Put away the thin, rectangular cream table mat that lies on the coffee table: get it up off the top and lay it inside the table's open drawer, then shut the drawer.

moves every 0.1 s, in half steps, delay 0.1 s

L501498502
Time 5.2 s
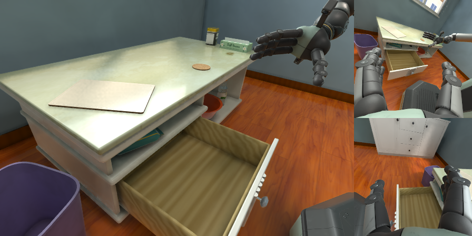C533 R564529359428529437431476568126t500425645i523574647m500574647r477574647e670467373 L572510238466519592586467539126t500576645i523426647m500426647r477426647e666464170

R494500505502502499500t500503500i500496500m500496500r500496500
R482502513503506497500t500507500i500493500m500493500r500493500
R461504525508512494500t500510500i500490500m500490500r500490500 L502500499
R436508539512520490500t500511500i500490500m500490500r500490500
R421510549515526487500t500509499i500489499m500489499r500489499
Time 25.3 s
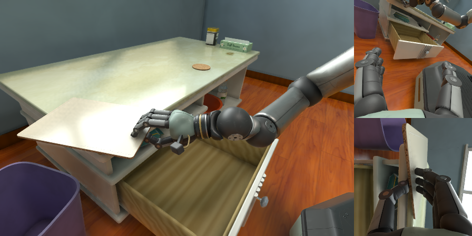C533 R481578352406530519471405506001t500492644i523511646m500511646r477511646e605560391 L572602238466519592586467539126t500576645i523426647m500426647r477426647e666556170

R497482500501500502500
R490462503500500503500e485488510
R484440506501500504500
R478424508501498504500
R475416508501498504500
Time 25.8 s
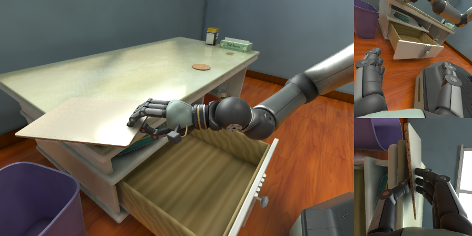C533 R478569353406527519473404505000t500493644i523511646m500511646r477511646e603558393 L572602238466519592586467539126t500576645i523426647m500426647r477426647e666556170

R477416507501500507500
R475414505501500507500t500525484m500483492r500483492
R475414508501500507500e471480509
R477412507501498507500t500523486i500482492m500482492r500482492
R477412507501498507500
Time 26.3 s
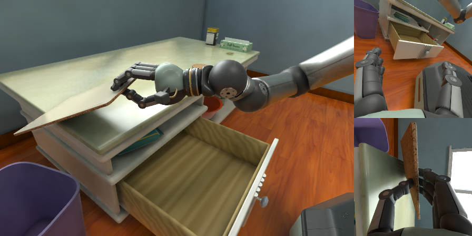C533 R471546355404522518479402504000t500495642i523512647m500512646r477511646e596554395 L572602238466519592586467539126t500576645i523426647m500426647r477426647e666556170

R477414507501500507500
R481420508502498506500i500480491m500480491r500481491
R484424509502494506500t500521488i500480490m500480490r500480490
R493436511501486507500
R506454513501478507500t500519489i500478489m500479489
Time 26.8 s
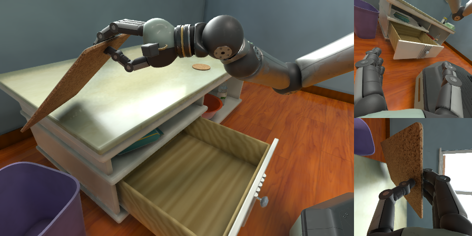C533 R465525357403517515483401502000t500496641i523513648m500513647r477512647e589551394 L572602238466519592586467539126t500576645i523426647m500426647r477426647e666556170

R514476514501476504500
R516488513501478502500
R511496507500486500500
R505498503500494500500t500519490r500479489
hold
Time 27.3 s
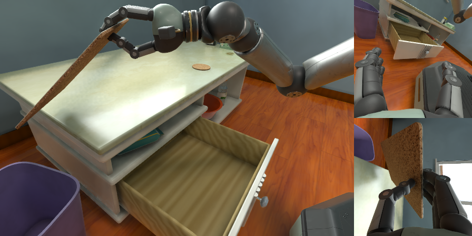C533 R467520359401515498485401500000t500496641i523513647m500513647r477512647e595553395 L572602238466519592586467539126t500576645i523426647m500426647r477426647e667555170

hold
R502496499t500518491
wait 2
R502494499
hold
Rt500517492i500478488m500478489
hold
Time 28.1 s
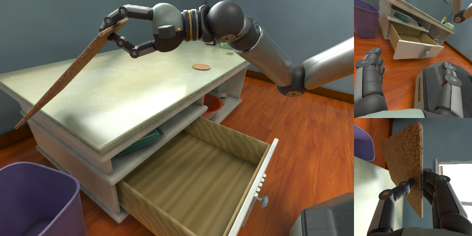C533 R467520359401516498484401499000t500496641i523513647m500512647r477512647e595553395 L572602238466519592586467539126t500576645i523426647m500426647r477426647e666556170

hold
R518496500501496502500
R537494500501488502500
R565488503502478499500
R588486504503472497500t500516493i500478488m500478488r500478489
R602486506503466495500
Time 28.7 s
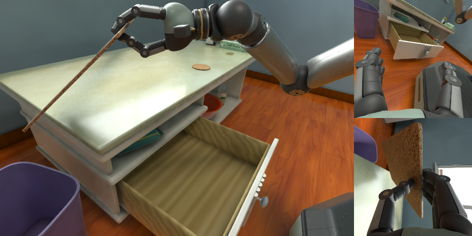C533 R475519359402516489484401497000t500496641i523512647m500512647r477512647e601553399 L572602238466519592586467539126t500576645i523426647m500426647r477426647e666556170

R608486503505464493500
R609486502505464493500
R608488503505464493500
R609488505502462493500
R606488505502464493500
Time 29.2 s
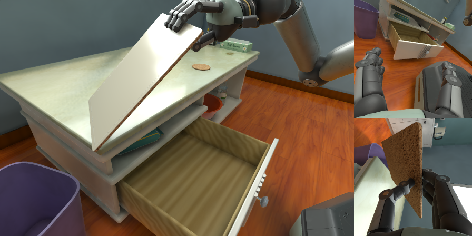C533 R503516360411523460480403488000t500496642i523512647m500512647r477512647e620548407 L572602238466519592586467539126t500576645i523426647m500426647r477426647e666556170

R596496505503466495500
R588506504503468495500t500515494i500477488r500479488e559482511
R575520505502472496500e562482508
R563532507503476497500e562482502
R549544508502480499500e561482498
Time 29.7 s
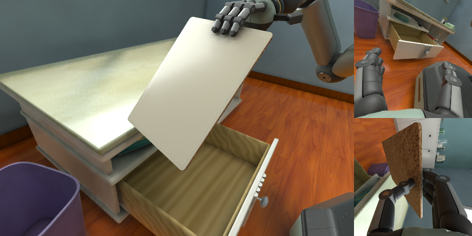C533 R529518361429530436479405479000t500495642i523512647m500512647r477512647e635545409 L572601238466519592586467539126t500576645i523426647m500426647r477426647e666556170

R539556509502484499500e553490492
R525572511500488497500e538502486
R513584512500490500500
R505596512500494500500
R498602513502496499500
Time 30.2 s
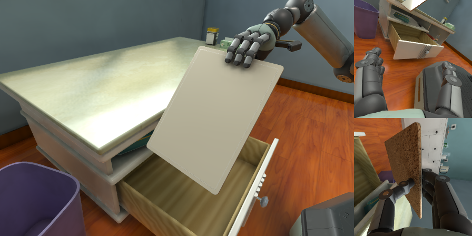C533 R538536363440533427480405474000t500495642i523512647m500512647r477511647e648544406 L572602238466519592586467539126t500576645i523426647m500426647r477426647e666556170

R496602514
R494604515501498502500
R495604512501498502500
R495604512502498499500
R495604512502498499500
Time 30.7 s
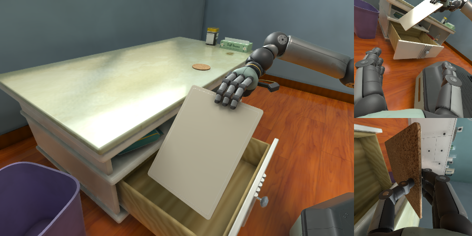C533 R537565367442534426480406473000t500495642i523512647m500512647r477511647e651547403 L572602238466519592586467539126t500576645i523426647m500426647r477426647e666556170

R493604514502498499500i500477487m500478487r500478488
R493604514502498499500
R495604512
R495598507501498502500
R497590505
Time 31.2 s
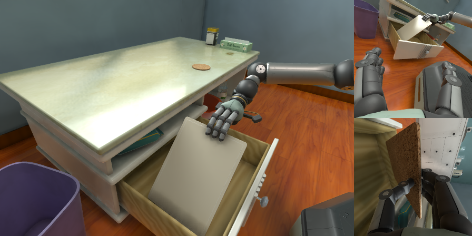C533 R535595370444536425479407471000t500495642i523512647m500511647r477511647e644549403 L572602238466519592586467539126t500576645i523426647m500426647r477426647e666556170

R506576510502500499500
R518566519505500496500
R526558531506500495500
R529556538509500495500
R531556539510500494500
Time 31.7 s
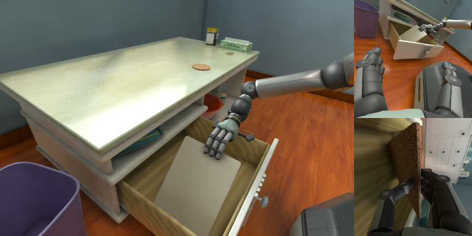C533 R537614374446538425478408468000t500495642i523511647m500511647r477511647e638550404 L572602238466519592586467539126t500576645i523426647m500426647r477426647e666556170

R529560538510502494500t500518491m500479488r500480488
R524562535510502494500
R521564532511500491500
R520568527512500490500t500521490i500480489m500481490r500482490
R518570524515500490500
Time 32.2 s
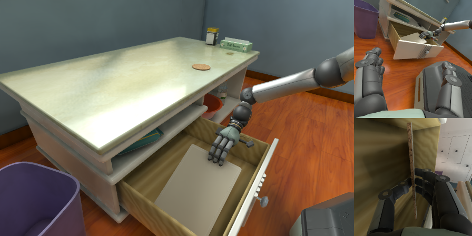C533 R545633385449550430471413460000t500492644i523509645m500509645r477509645e632548406 L572602238466519592586467539126t500576645i523426647m500426647r477426647e666556170

R515568521515500490500t500523488
R513562518514502491500
R509546514510502494500t500526486i500483490m500484491r500484491
R506530508507500496500
R502514506505500496500
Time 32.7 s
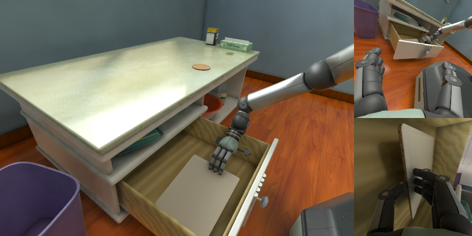C533 R549651391453561436464421451002t500488646i523508644m500508645r477507645e624551405 L572602238466519592586467539126t500576645i523426647m500426647r477426647e666556170

Ri500483491m500484492r500485492
hold
hold
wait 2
R500504503t500528484i500484492m500485492
R500506503
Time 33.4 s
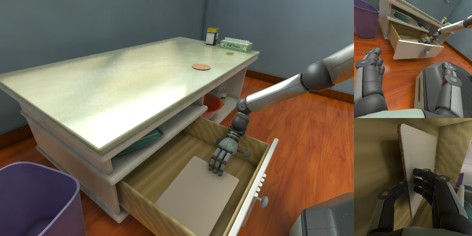C533 R549653391453561436464421451002t500488646i523508644m500508644r477508644e622551404 L572602238466519592586467539126t500576645i523426647m500426647r477426647e666556170

hold
hold
Rt500526486i500485494m500486494r500486494
R499504498507500496500t500512495i500493498m500494498r500494498
R497508497510500494500t500499500i500501500m500501500r500501500
R496510498509500492500
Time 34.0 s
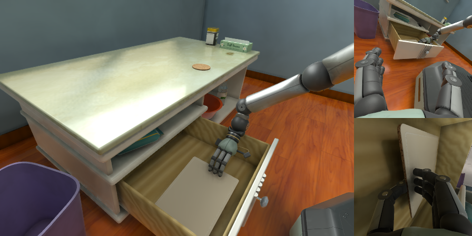C533 R549654391454562437463422449004t500487646i523509645m500509645r477508645e621551404 L572602238466519592586467539126t500576645i523426647m500426647r477426647e666556170

R496508498509500492500m500501500r500501500
R496508495510500494500t500501499i500501500m500501500r500501500
R499508496510500494500t500500499i500502500m500502500r500502500
R500508497512500492500t500497498i500507500m500507500r500506500
R501506502514500491500t500492497i500513501m500513501r500513501
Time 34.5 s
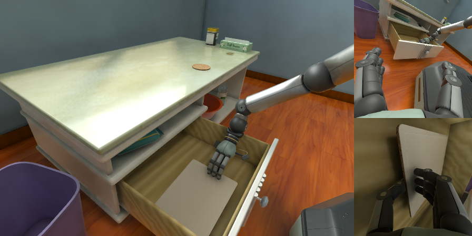C533 R549657391458570443459429443011t500483647i523511644m500511645r477511645e623552404 L572602238466519592586467539126t500576645i523426647m500426647r477426647e666556170

R502504506515500490500t500489497i500519502m500519502r500519502
R505502509517500489500t500485497i500516502
R506500510518500487500t500483497i500513501m500513501r500513501
R506500510520500486500t500482497i500511500m500511500r500511500
R509500511520500486500t500483498i500508500m500508500
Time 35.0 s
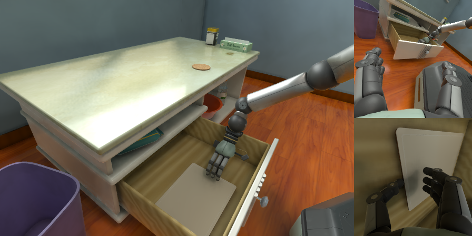C533 R550659393466582454452443433045t500468643i523531646m500531646r477531647e626550405 L572602238466519592586467539126t500576645i523426647m500426647r477426647e666556170

R512498508520500486500t500485499i500504500m500504500r500504500
R517492504520500486500t500488500i500501500m500501500
R523468493519500489500t500492501i500499500m500499500r500499500
R530442483522498492500t500502503e552470519
R536422475525496495500t500508503e559462521
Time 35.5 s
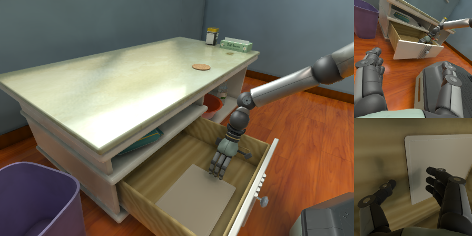C533 R554654394476593471446463424066t500453642i523537646m500536646r477536647e631546408 L572602238466519592586467539126t500576645i523426647m500426647r477426647e666556170

R541410468525496495500t500510502e554456520
R541406465525496495500
R544408465525496495500
R547414466523496493500e525474508
R548424467523496493500e520492499
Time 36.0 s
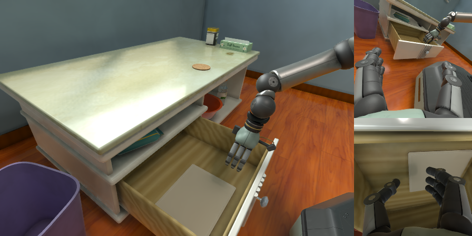C533 R566630386482598494448485416056t500462644i523536646m500536646r477536646e644534414 L572602238466519592586467539126t500576645i523426647m500426647r477426647e666556170

R556438471525496495500e513488502
R566452473525496495500
R574470476523496493500
R583486480525496495500e487474516
R591502483525496495500e496484508
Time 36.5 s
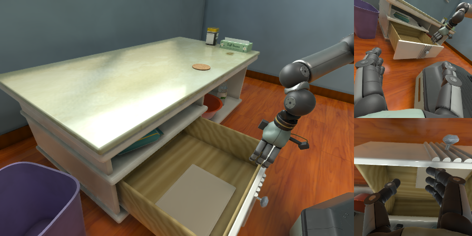C533 R583617379486598516451507413056t500462645i523536646m500536646r477536646e648530415 L572602238466519592586467539126t500576645i523426647m500426647r477426647e666556170

R595514485526496494500e513504497
R589530493526496494500e488488505
R578542505528496492500e431474530
R565554524530496493500e406496522
R548560535530496493500e425528501
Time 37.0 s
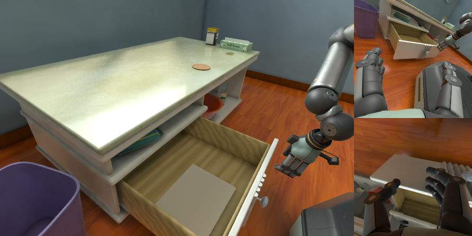C533 R606624378490591540456532416056t500462645i523536646m500536646r477536646e642526419 L572601238466519592586467539126t500576645i523426647m500426647r477426647e666556170

R533552533523496493500e457534489
R521534522515496496500e478524490
R509518511507498496500e492514496
R504506502502500499500e500504497
hold
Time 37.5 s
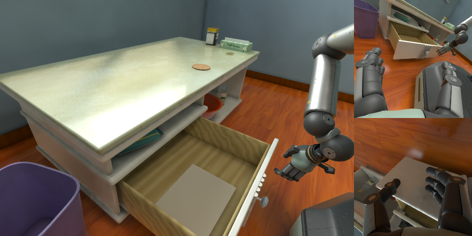C533 R612634385492584554459547422056t500462645i523536646m500536646r477536646e630532418 L572601238466519592586467539126t500576645i523426647m500426647r477426647e666556170

hold
hold
hold
R502498499
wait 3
R495498504
R491498508
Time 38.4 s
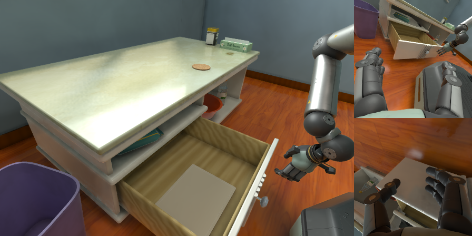C533 R613634385492584554459547422056t500462645i523536646m500536646r477536646e630532418 L572602238466519592586467539126t500576645i523426647m500426647r477426647e666556170

R482498516
R471500522
R462500527
R456498532501500502500
R440498543
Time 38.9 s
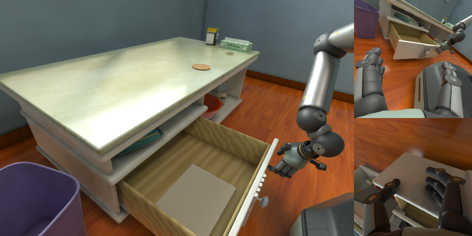C533 R607634389493584553460547421056t500462645i523536646m500536646r477535646e631530418 L572602238466519592586467539126t500576645i523426647m500426647r477426647e666556170

R420498557505502506500r500499501
R414498562505504506500r500499501
R414498560
R414498560506506508500r500498501
R414498560
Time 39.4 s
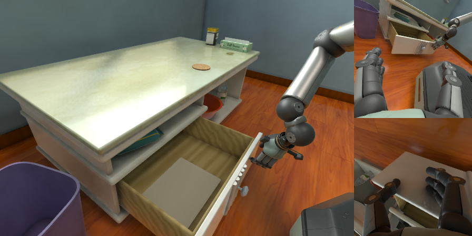C533 R593633399492584554461547421056t500462645i523536646m500536646r477536646e630528419 L572602238466519592586467539126t500576645i523426647m500426647r477426647e666556170

R413498561505504509500e453486506
R414498562e451484504
R415498561505504506500r500499501e459494501
R415496561506506508500
R415496561
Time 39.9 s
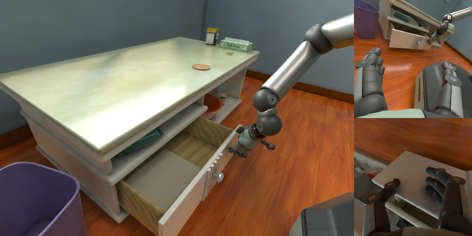C533 R572634414491582556460548422056t500462644i523536646m500536646r477536646e620525421 L572602238466519592586467539126t500576645i523426647m500426647r477426647e666556170

R417496560r500498501
R418496558505504506500r500498502
R422496556506504508500
R428496551
R435496547504506507500
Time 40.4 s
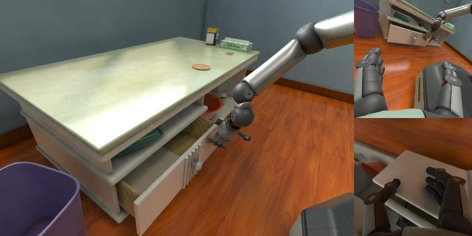C533 R554634427489581558459549423056t500462644i523536646m500536646r477535647e612525420 L572602238466519592586467539126t500576645i523426647m500426647r477426647e666556170

R441496542
R449496538505504506500r500500501
R455496533
R459494529
R467494523
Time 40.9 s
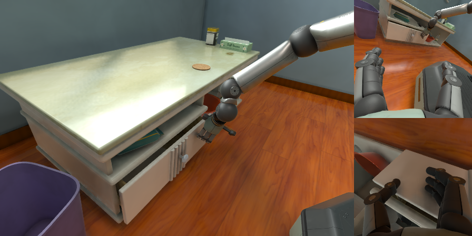C533 R542634436488580559458550424056t500462644i523536646m500536646r477535647e607527418 L572602238466519592586467539126t500576645i523426647m500426647r477426647e666556170

R474496519
R482496513r500501500
hold
hold
hold
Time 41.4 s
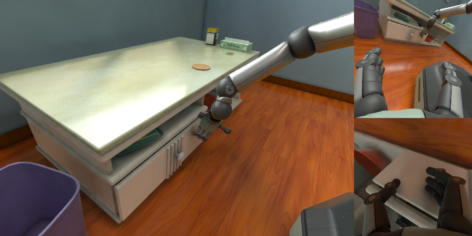C533 R538634439488580559458550424056t500462644i523536646m500536646r477535647e605528417 L572602238466519592586467539126t500576645i523426647m500426647r477426647e666556170

R486494509
R483494511
R480494514
R478494514
R476494515r500502500
R476494515r500502501
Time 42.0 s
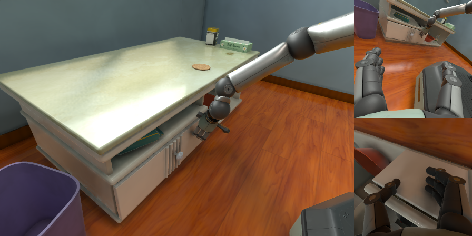C533 R537634440488580559458550424056t500462644i523536646m500536646r477535646e605529417 L572602238466519592586467539126t500576645i523426647m500426647r477426647e666556170

R479492515
R479492512
R479494512
R479494512
R479494512
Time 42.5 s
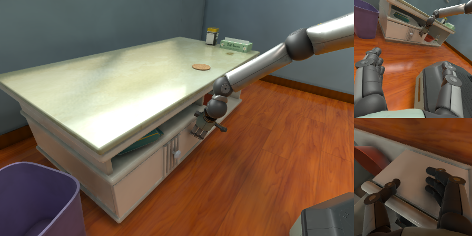C533 R535634441488580559459550424056t500462644i523536646m500536646r477535646e604530416 L572602238466519592586467539126t500576645i523426647m500426647r477426647e666556170

R476492515
R500498500500500500500r500503502
hold
hold
Rr500499499
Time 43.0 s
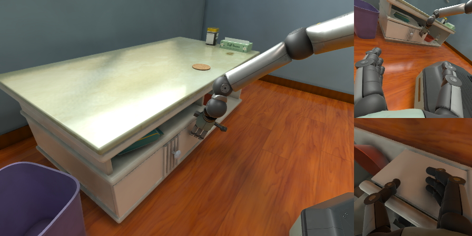C533 R534634441488581558461550423056t500462644i523536646m500536646r477537647e603529416 L572602238466519592586467539126t500576645i523426647m500426647r477426647e666556170

hold
R500498500
hold
R507494496r500498500
R517492489
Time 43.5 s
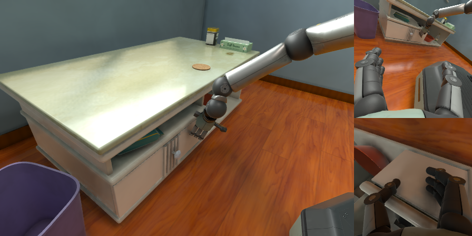C533 R534634441488580558459550423056t500462644i523536646m500536646r477537646e603530416 L572602238466519592586467539126t500576645i523426647m500426647r477426647e666556170

R536488475
R551484465
R563480457
R566478452
R565478453
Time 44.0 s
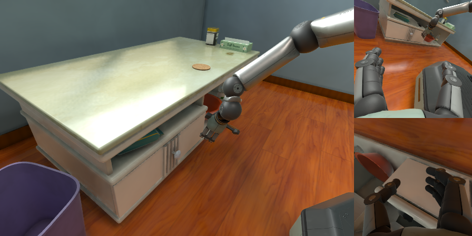C533 R547630432488580558459550423056t500462644i523536646m500536646r477535647e608524420 L572602238466519592586467539126t500576645i523426647m500426647r477426647e666556170

R559480458
R544486471
R527492482
R514496491
hold
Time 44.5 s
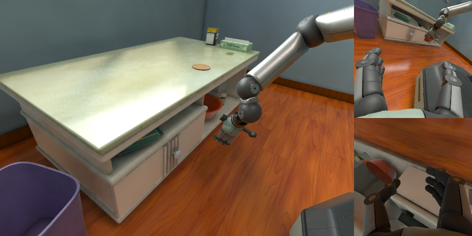C533 R559627424488580558459550423056t500462644i523536646m500536646r477535647e612520422 L572602238466519592586467539126t500576645i523426647m500426647r477426647e666556170

hold
hold
hold
hold
hold
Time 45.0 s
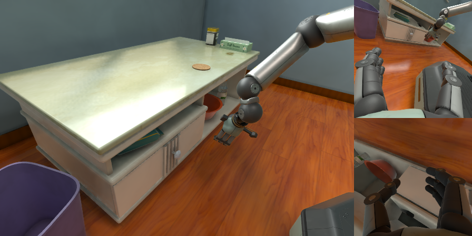C533 R559627424488580559459550423056t500462644i523536646m500536646r477535647e613520422 L572602238466519592586467539126t500576645i523426647m500426647r477426647e666556170

hold
hold
hold
hold
hold
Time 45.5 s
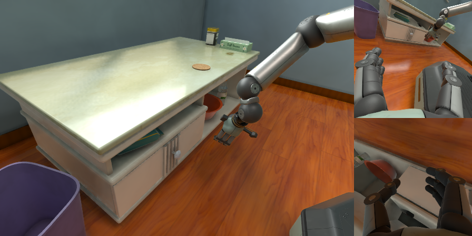C533 R559627424488580559459550423056t500462644i523536646m500536646r477535647e613520422 L572602238466519592586467539126t500576645i523426647m500426647r477426647e666556170

done
